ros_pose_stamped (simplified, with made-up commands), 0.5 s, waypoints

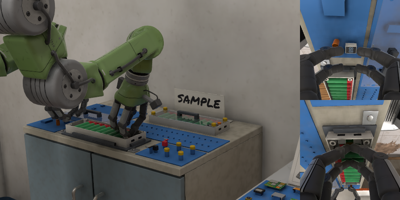R 402 -82 33, 1 34 -94, -100 1 -1, 0, tips 18 -5 145, 18 7 145, -18 5 146, -18 -6 146. L 431 170 17, 0 -17 -98, 100 -1 0, 21, tips 18 18 131, 18 -18 131, -18 -19 131, -18 18 130. Base. Camera -505 -939 427, 74 63 -24, 64 -77 -4
right_pose: {position: {x: 0.4016, y: -0.0818, z: 0.0329}, orientation: {x: -0.693, y: 0.700, z: 0.118, w: 0.126}}
right_gripper: {position: 0.0000}
right_thumb: {thumb_x: 0.0180, thumb_y: -0.0045, thumb_z: 0.1454}
right_index: {index_x: 0.0184, index_y: 0.0066, index_z: 0.1453}
right_middle: {middle_x: -0.0184, middle_y: 0.0052, middle_z: 0.1458}
right_ring: {ring_x: -0.0184, ring_y: -0.0059, ring_z: 0.1459}
left_pose: {position: {x: 0.4311, y: 0.1699, z: 0.0174}, orientation: {x: 0.706, y: 0.702, z: -0.061, w: 0.063}}
left_gripper: {position: 0.0207}
left_thumb: {thumb_x: 0.0184, thumb_y: 0.0184, thumb_z: 0.1308}
left_index: {index_x: 0.0184, index_y: -0.0183, index_z: 0.1308}
left_middle: {middle_x: -0.0184, middle_y: -0.0188, middle_z: 0.1311}
left_ring: {ring_x: -0.0184, ring_y: 0.0183, ring_z: 0.1304}
base: {forward: 0.0000, left: 0.0000, turn_left: 0.000}

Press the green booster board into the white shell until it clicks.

right_pose: {position: {x: 0.3998, y: -0.0823, z: 0.0282}, orientation: {x: -0.693, y: 0.699, z: 0.123, w: 0.126}}
right_gripper: {position: 0.0004}
right_thumb: {thumb_x: 0.0183, thumb_y: 0.0044, thumb_z: 0.1417}
right_index: {index_x: 0.0184, index_y: -0.0071, index_z: 0.1399}
right_middle: {middle_x: -0.0184, middle_y: -0.0073, middle_z: 0.1397}
right_ring: {ring_x: -0.0184, ring_y: 0.0065, ring_z: 0.1404}
left_pose: {position: {x: 0.4335, y: 0.1688, z: 0.0171}, orientation: {x: 0.706, y: 0.702, z: -0.061, w: 0.063}}
left_gripper: {position: 0.0191}
left_thumb: {thumb_x: 0.0184, thumb_y: 0.0159, thumb_z: 0.1308}
left_index: {index_x: 0.0184, index_y: -0.0158, index_z: 0.1307}
left_middle: {middle_x: -0.0184, middle_y: -0.0158, middle_z: 0.1311}
left_ring: {ring_x: -0.0184, ring_y: 0.0158, ring_z: 0.1304}
base: {forward: -0.0001, left: 0.0000, turn_left: 0.000}
